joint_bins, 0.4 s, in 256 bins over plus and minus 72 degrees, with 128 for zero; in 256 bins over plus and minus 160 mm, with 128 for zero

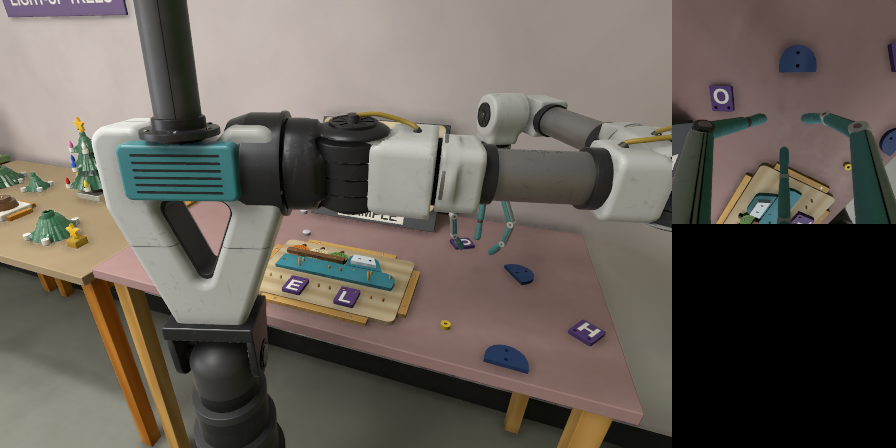R joints 97 101 -91 112 -90 91 28, 344 -489 84, -1 1 -100, -95 30 1, 60, tips 0 -37 199, 32 19 199, -31 18 199. Torso joints 288. Base. Camera -444 -214 546, 88 5 -47, 5 -100 -1

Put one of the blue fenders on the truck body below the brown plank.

138 130 115 107 124 125 104 88 128 128 128 128 128 128 128 128 128 131 128 128 128
